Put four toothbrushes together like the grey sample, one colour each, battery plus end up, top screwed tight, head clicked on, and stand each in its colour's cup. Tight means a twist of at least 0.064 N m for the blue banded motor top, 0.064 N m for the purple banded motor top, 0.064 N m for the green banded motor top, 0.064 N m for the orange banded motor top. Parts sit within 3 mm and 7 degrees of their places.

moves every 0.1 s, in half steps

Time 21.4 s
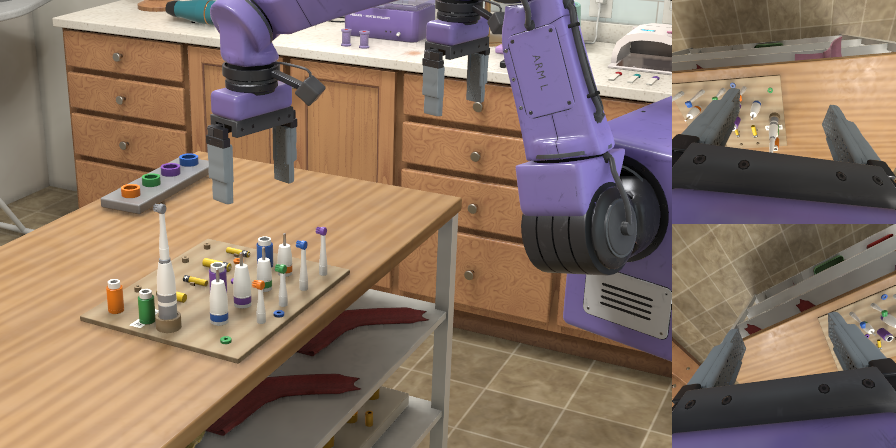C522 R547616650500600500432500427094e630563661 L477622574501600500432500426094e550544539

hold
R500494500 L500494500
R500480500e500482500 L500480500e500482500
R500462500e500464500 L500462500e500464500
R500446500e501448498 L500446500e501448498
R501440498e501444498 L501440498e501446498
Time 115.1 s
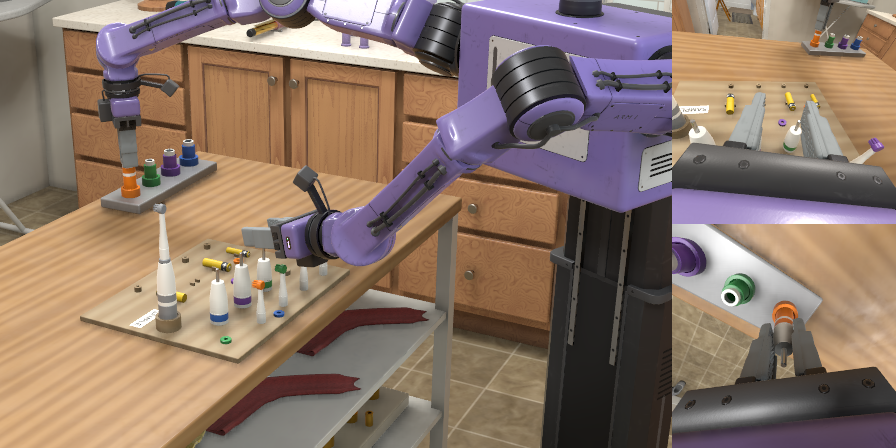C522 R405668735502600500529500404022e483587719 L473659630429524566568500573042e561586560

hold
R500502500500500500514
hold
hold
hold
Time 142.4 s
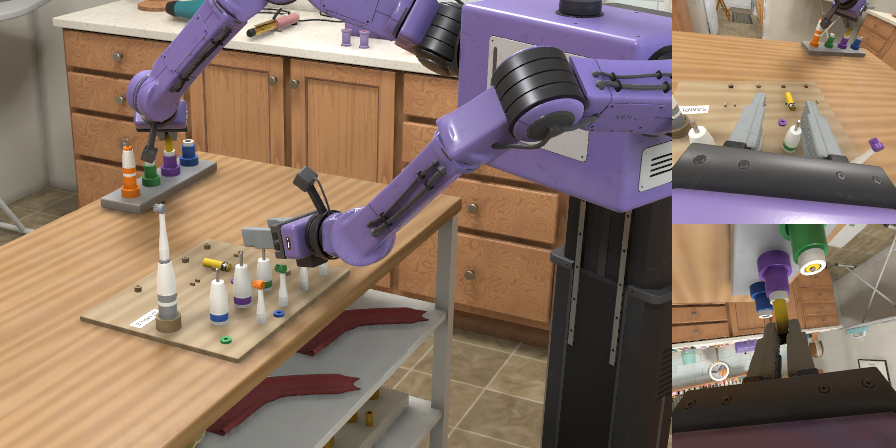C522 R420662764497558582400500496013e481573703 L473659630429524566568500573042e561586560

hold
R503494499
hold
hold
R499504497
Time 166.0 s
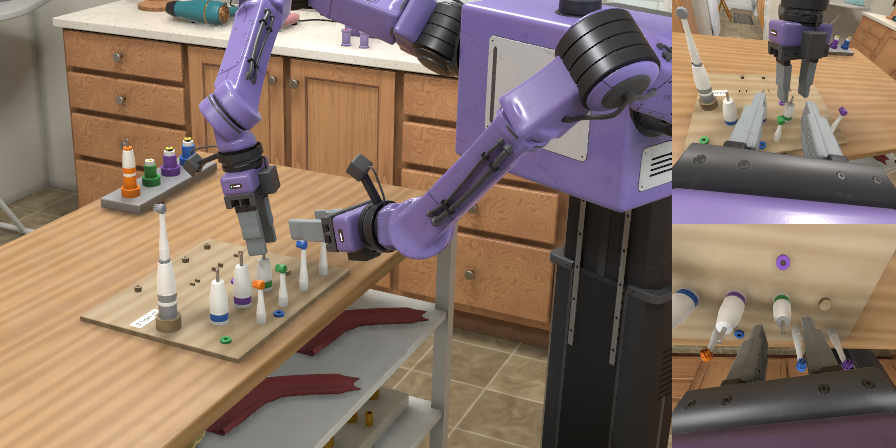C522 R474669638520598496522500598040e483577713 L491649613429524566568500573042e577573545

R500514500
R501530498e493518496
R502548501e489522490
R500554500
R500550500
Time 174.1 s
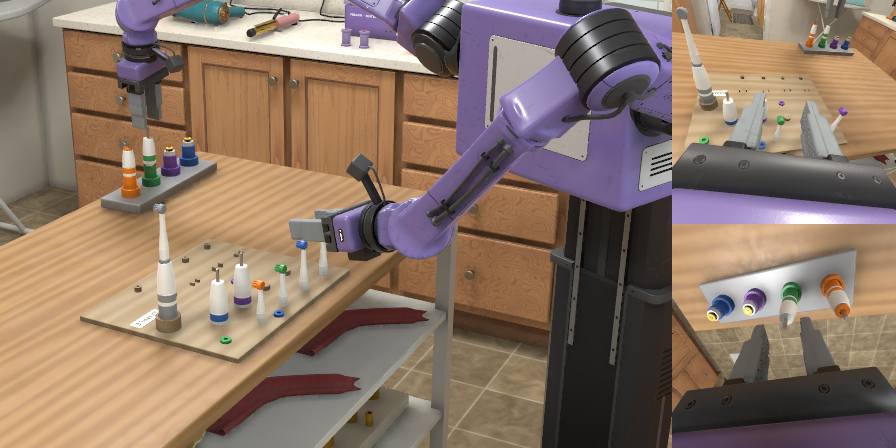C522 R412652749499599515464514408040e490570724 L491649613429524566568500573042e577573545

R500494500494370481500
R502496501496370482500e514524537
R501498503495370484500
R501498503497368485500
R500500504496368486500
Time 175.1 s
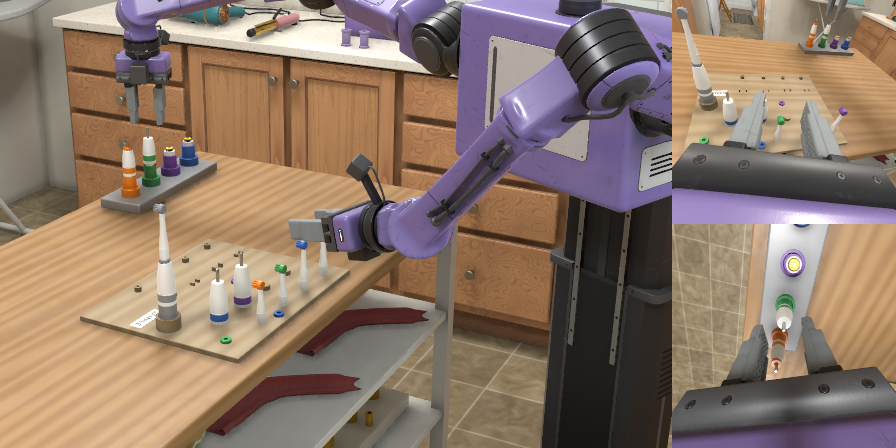C522 R413652750500600507600500492040e494581735 L491649613429524566568500573042e577573545

R501510498494368495500e502516510
R501510498494368495500e503520508
R501508498496370495500e502522510
R500510500495378497500
R498508499496388498500
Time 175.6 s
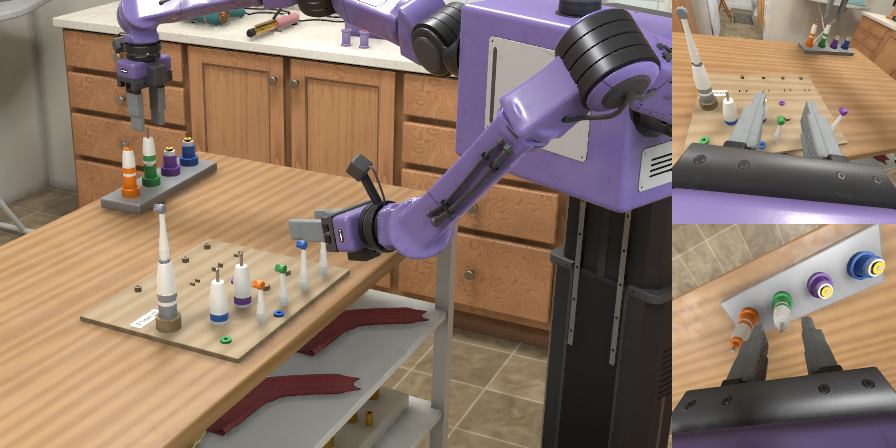C522 R413654750500600502557499582040e494585737 L491649613429524566568500573042e577573545

R499506497496412500500
R501504498497436501500
R501502498497464501500
hold
hold
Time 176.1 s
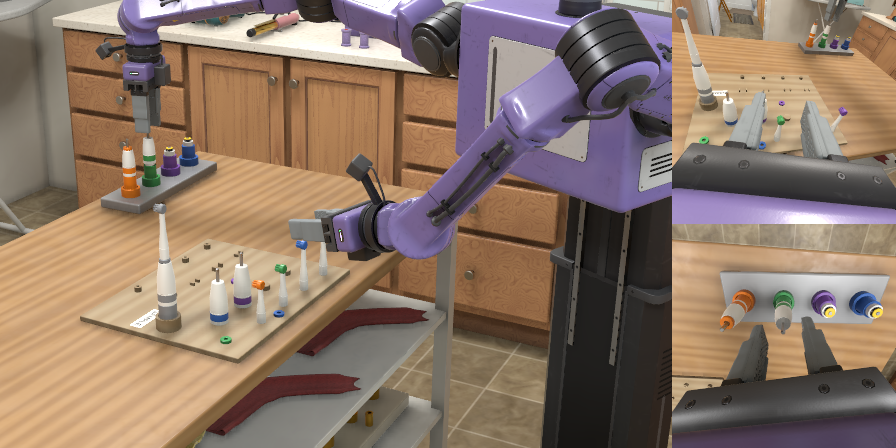C522 R412655750500600500523500597040e495587738 L491649613429524566568500573042e577573545

hold
R500500500
hold
hold
R500514500
R498530499
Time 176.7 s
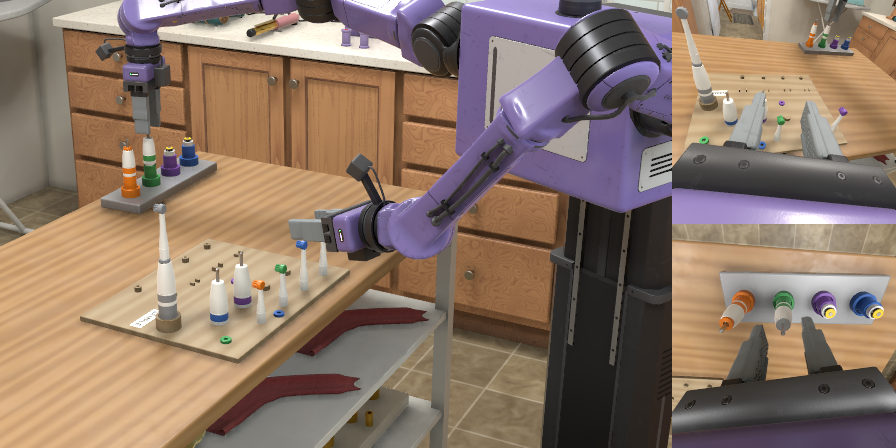C522 R412656750500600500523500597040e495588738 L491649613429524566568500573042e577573545

R498548499
R500556500
R500552500
R500538500
R500520500
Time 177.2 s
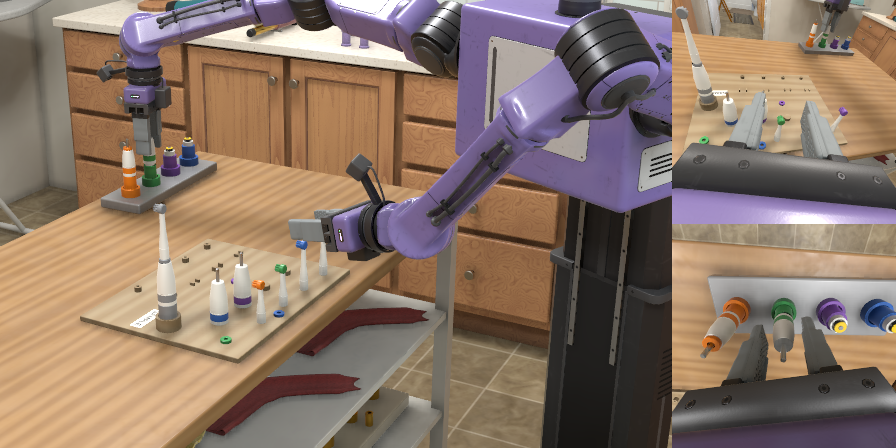C522 R412666750500600500523500597040e493591737 L491649613429524566568500573042e577573545

R500508500
hold
R500500500500500500474
hold
hold
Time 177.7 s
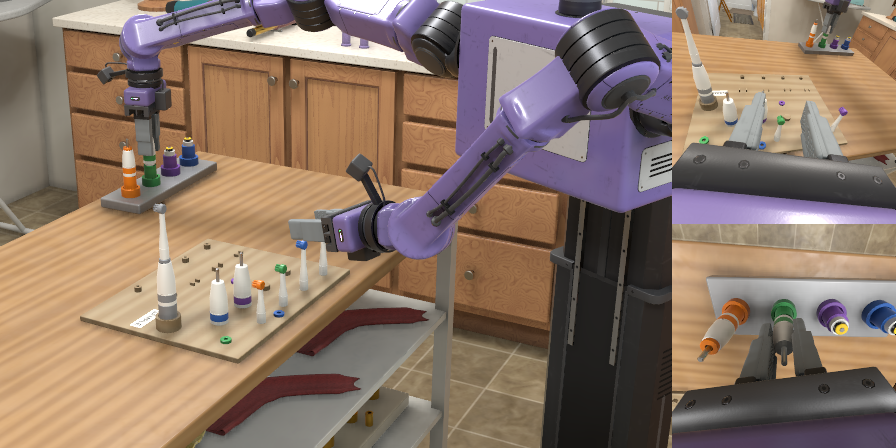C522 R412667750500600500523500597022e493591736 L491649613429524566568500573042e577573545

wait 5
R499500497
hold
hold
hold
R500502500500528500500 L483498502
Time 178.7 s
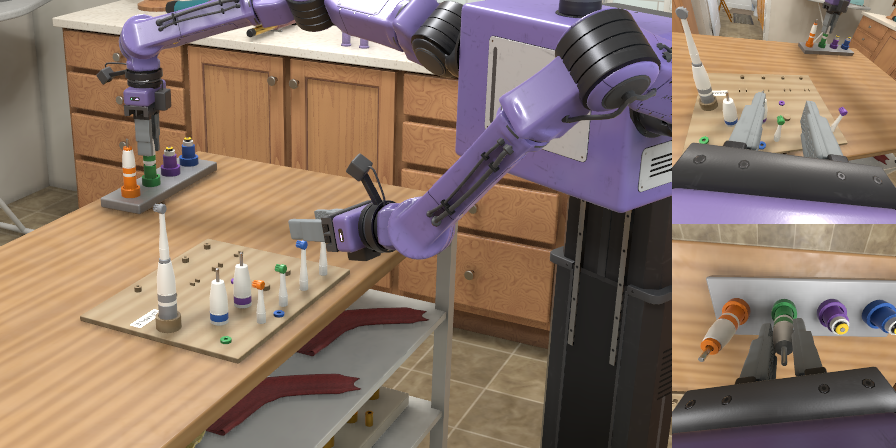C522 R412667750500600500523500597022e492591736 L491649613429524566568500573042e577573545

R499506497500558500500 L463496505
R499506497500596500500 L432494509
R498506499500620500500 L410492516e455516542
R498506499498636499500 L395494519e448522552
R498506499498642499500 L396498522e449526554
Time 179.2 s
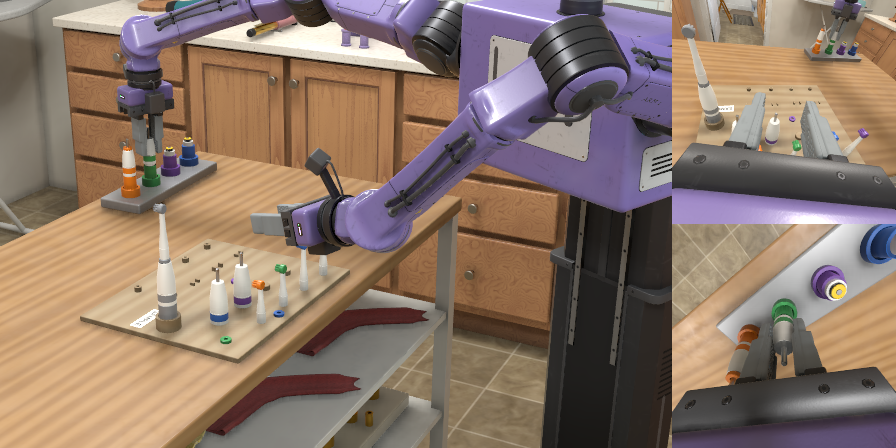C522 R412667749500600500584500554022e491588734 L475647616429524567569500573042e570576551

R498506499500644500500 L415504521
R498506499500646500500e496488486 L440510516
R498506499499646502500 L468508510
R498506499499644502500
R498506499500644500500 L495502502
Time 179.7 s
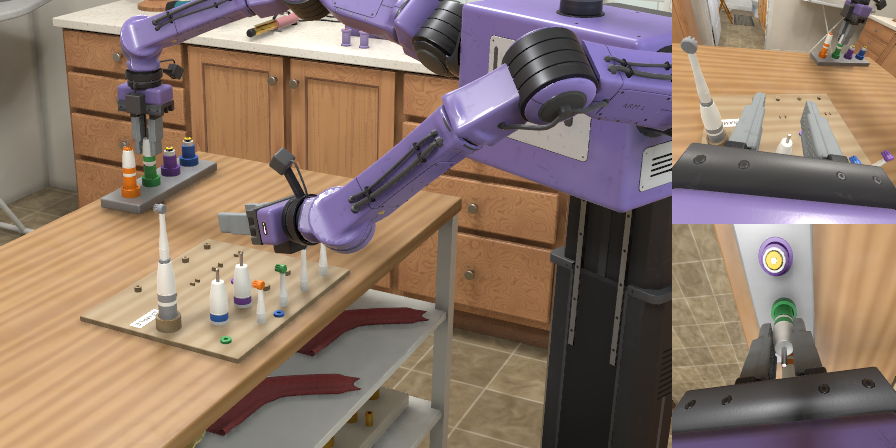C522 R412667749500600500588500453022e489585731 L466648618429524566568500573042e563580558

R498506499500644500500
R499506502500644500500 L497502501
R499506502500644500500
R500506500500644500500
R500506500500644500500
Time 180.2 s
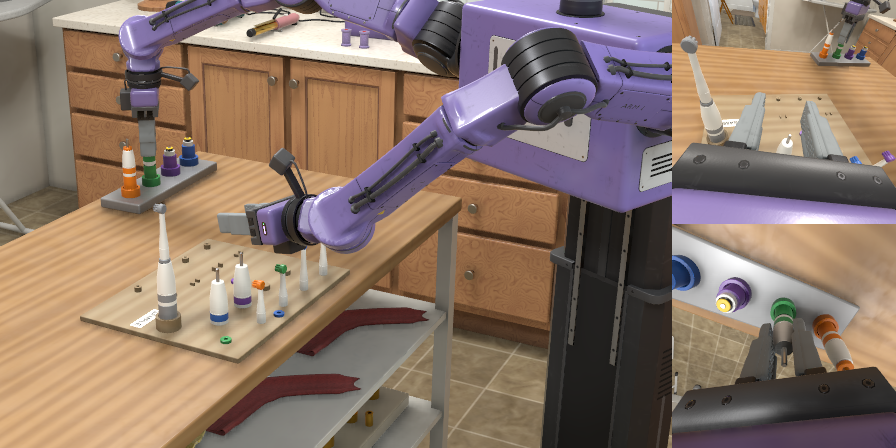C522 R412667749500600500502500400022e487582726 L465649618429524566568500573042e563581558

R500506500500646500500
R500506500498646499500
R500506500498644499500
R500506500498644499500
R498506499500644500500
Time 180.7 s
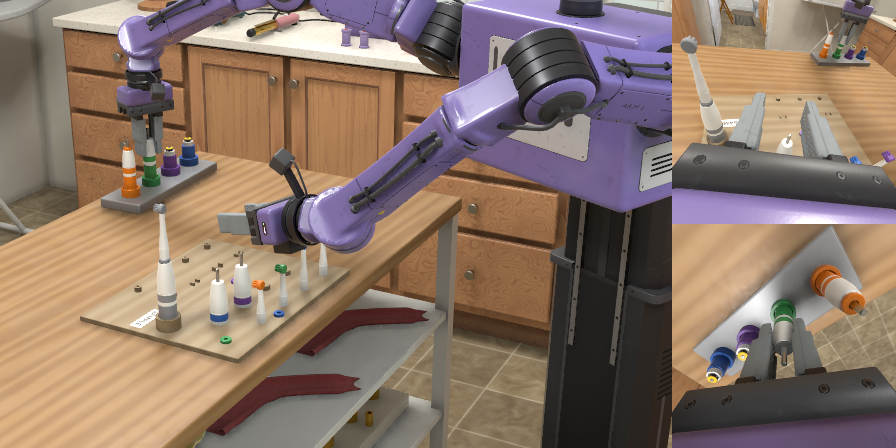C522 R412667749500600500414500449022e484581720 L465649618429524566568500573042e563581558

R498506499500644500500
R498506499500644500500
R498506499499644502500
R498506499499644502500
R498506499500644500500
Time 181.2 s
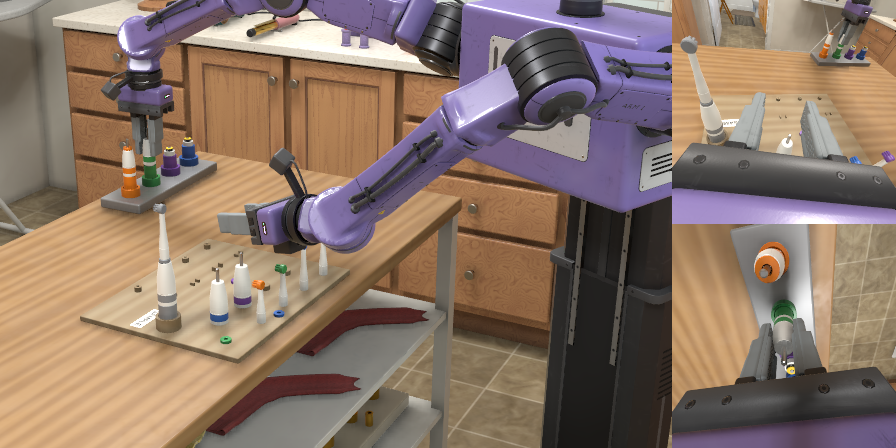C522 R412668749500600500409500541022e482581716 L465649618429524566568500573042e563581558

R498506499500644500500 L498500499
R498506499500642500500
R498506499500626500500
R498506499500604500500
R500506500500566500500
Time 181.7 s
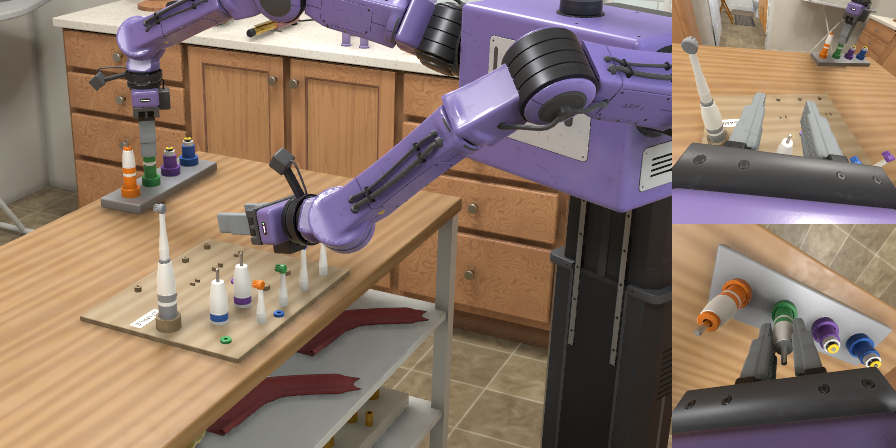C522 R412668749500600500488500599022e481582712 L465649618429524566568500573042e563580558

R500504500
R500490500
R498474499
R499458497500490500500 L499500502
R502452492499476502500
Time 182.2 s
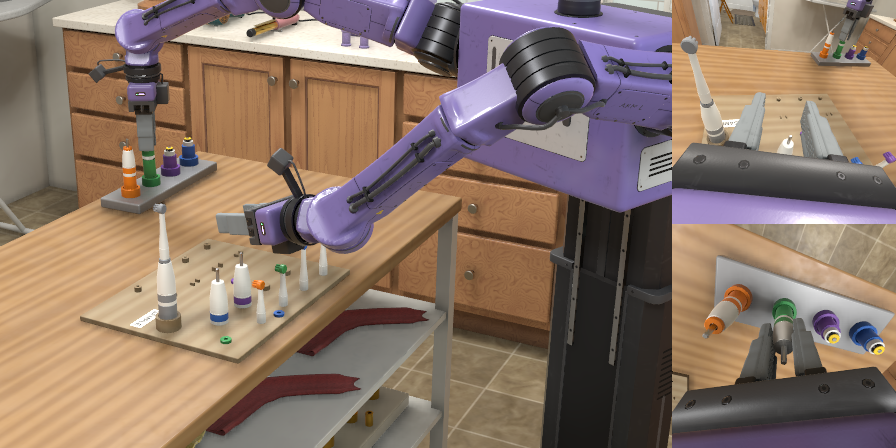C522 R412664749500600500494500600022e481580711 L465649618429524566568500573042e563581558

R510458476500450500500
R517466459500424500500
R523474440501398498500e523432483
R528478426500380500500
R532480417498368499500
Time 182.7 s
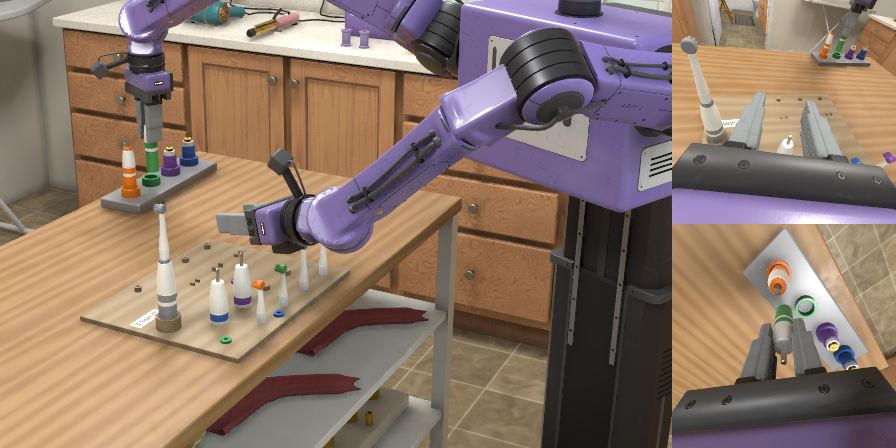C522 R416657739499600500434499575022e485568708 L465649618429524566568500573042e563581558

R534482414498364499500
R535482412501364498500
R533484411501364498500
R533484411501364498500
R533486411498364499500e534462513
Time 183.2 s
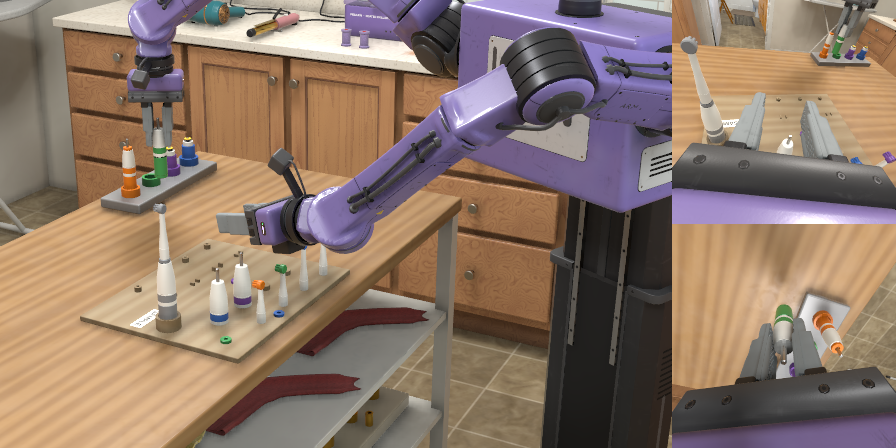C522 R423654720500600501401500485022e492555706 L465649618429524566568500573042e563581558

R533486411498364499500e534468520
R532484413500364500500e532474526
R532484413500364500500
R533484411500364500500
R533486411501364498500
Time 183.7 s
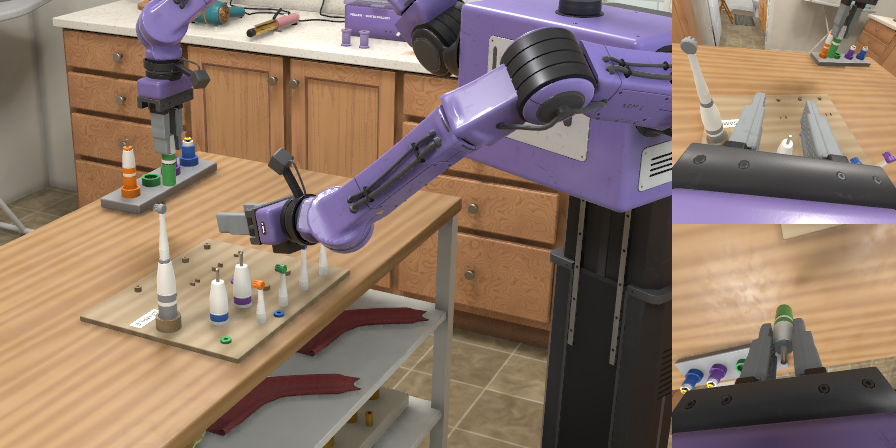C522 R430651701499600500461500408022e499549710 L465649618429524566568500573042e563581558

R533486411501364498500e514500530
R532484413501364498500
R532484413498364499500
R532484413498364499500e501516532
R533486411498364499500e495522531
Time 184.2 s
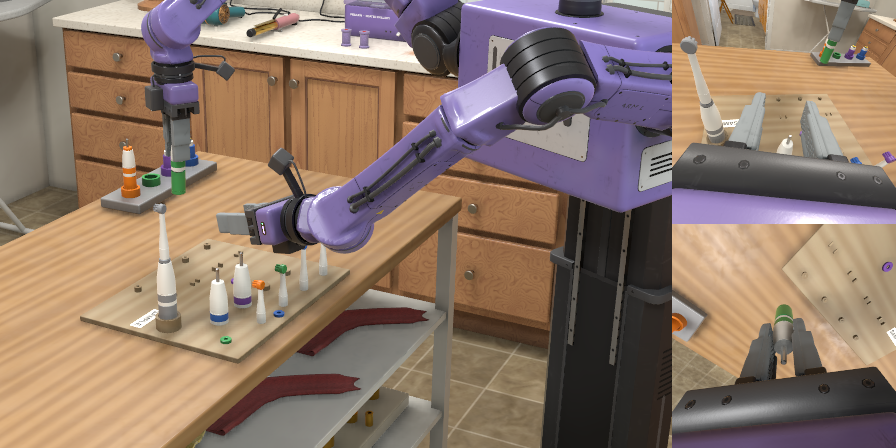C522 R437648683500600500558500418022e501550716 L465649619429524566568500573042e563581558

R535486412500366500500e489526526
R532484413500366500500e485528519
R532484413500366500500e479532514
R532486413500364500500
R534486414498364499500
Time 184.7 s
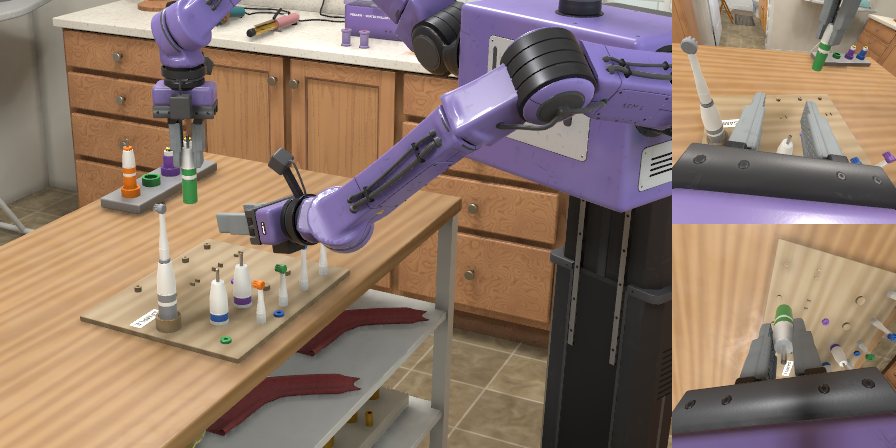C522 R444645664500600501600500505022e497556720 L465649618429524566568500573042e563580558

R532486413498364499500
R533484411498364499500e470528484
R533486411497364501500e469526477
R533486411497364501500e470524471
R532486413497366501500e472520463
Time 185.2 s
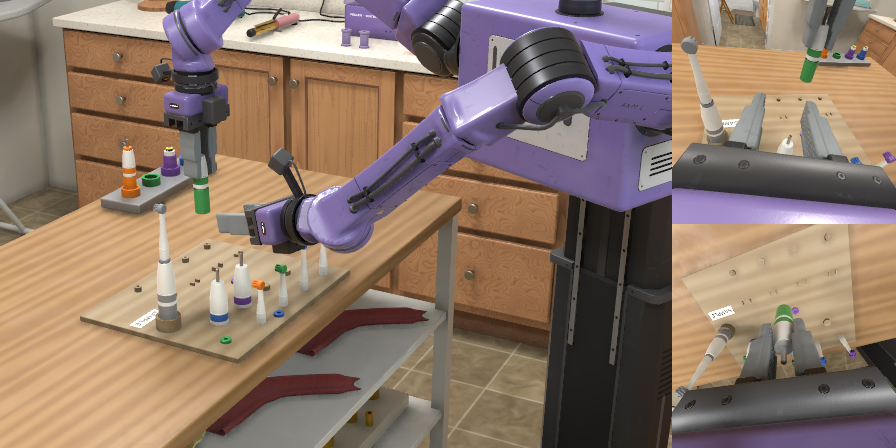C522 R451642645500600500549500587022e491561716 L465649618429524566568500573042e563580558

R534484414500364500500e473518456
R534484414500366500500
R532486417498372499500
R529488423498384499500
R523490440498408499500
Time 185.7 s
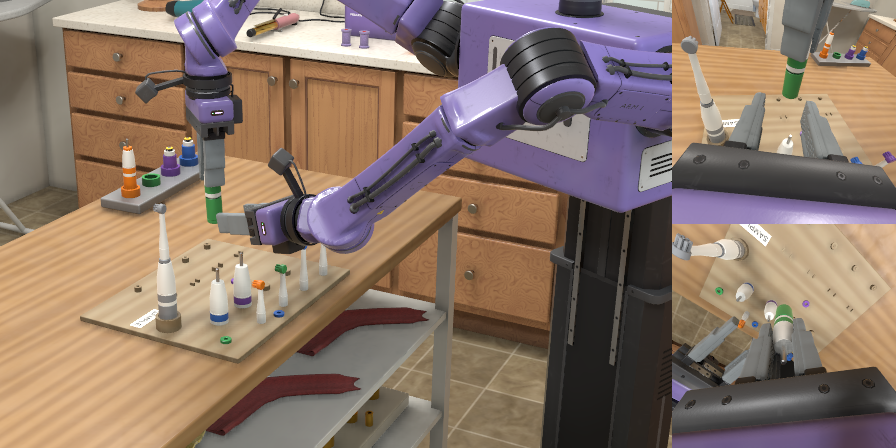C522 R457639629500600501465499594022e486564705 L465649618429524566568500573042e563581558

R516492457498434499500
R510496476498462499500
hold
hold
hold
hold
